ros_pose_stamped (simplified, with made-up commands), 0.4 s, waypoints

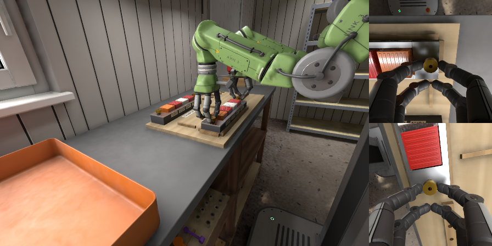R 383 -164 928, 0 0 -100, 99 -15 0, 22, tips 19 -19 147, 18 19 147, -18 7 143, -18 -7 143. L 406 145 926, 0 0 -100, 4 100 0, 22, tips 19 19 147, 18 -19 147, -18 -9 144, -18 10 144. Base. Camera 155 652 1152, 52 -75 -40, -83 -55 -6
right_pose: {position: {x: 0.3828, y: -0.1639, z: 0.9279}, orientation: {x: 0.758, y: 0.652, z: -0.001, w: 0.001}}
right_gripper: {position: 0.0222}
right_thumb: {thumb_x: 0.0187, thumb_y: -0.0194, thumb_z: 0.1471}
right_index: {index_x: 0.0184, index_y: 0.0188, index_z: 0.1467}
right_middle: {middle_x: -0.0184, middle_y: 0.0073, middle_z: 0.1429}
right_ring: {ring_x: -0.0184, ring_y: -0.0072, ring_z: 0.1427}
left_pose: {position: {x: 0.4062, y: 0.1447, z: 0.9263}, orientation: {x: -0.021, y: -1.000, z: -0.001, w: 0.002}}
left_gripper: {position: 0.0224}
left_thumb: {thumb_x: 0.0188, thumb_y: 0.0190, thumb_z: 0.1471}
left_index: {index_x: 0.0184, index_y: -0.0194, index_z: 0.1470}
left_middle: {middle_x: -0.0184, middle_y: -0.0086, middle_z: 0.1442}
left_ring: {ring_x: -0.0184, ring_y: 0.0103, ring_z: 0.1442}
base: {forward: 0.0000, left: 0.0000, turn_left: 0.000}

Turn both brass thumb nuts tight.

right_pose: {position: {x: 0.3951, y: -0.1612, z: 0.9277}, orientation: {x: 0.482, y: 0.876, z: -0.001, w: 0.000}}
right_gripper: {position: 0.0291}
right_thumb: {thumb_x: 0.0187, thumb_y: -0.0228, thumb_z: 0.1461}
right_index: {index_x: 0.0184, index_y: 0.0216, index_z: 0.1467}
right_middle: {middle_x: -0.0184, middle_y: 0.0116, middle_z: 0.1428}
right_ring: {ring_x: -0.0184, ring_y: -0.0106, ring_z: 0.1427}
left_pose: {position: {x: 0.4026, y: 0.1565, z: 0.9268}, orientation: {x: 0.332, y: -0.943, z: -0.001, w: 0.003}}
left_gripper: {position: 0.0304}
left_thumb: {thumb_x: 0.0188, thumb_y: 0.0237, thumb_z: 0.1471}
left_index: {index_x: 0.0184, index_y: -0.0225, index_z: 0.1470}
left_middle: {middle_x: -0.0184, middle_y: -0.0182, middle_z: 0.1457}
left_ring: {ring_x: -0.0184, ring_y: 0.0174, ring_z: 0.1456}
base: {forward: 0.0000, left: 0.0001, turn_left: 0.000}
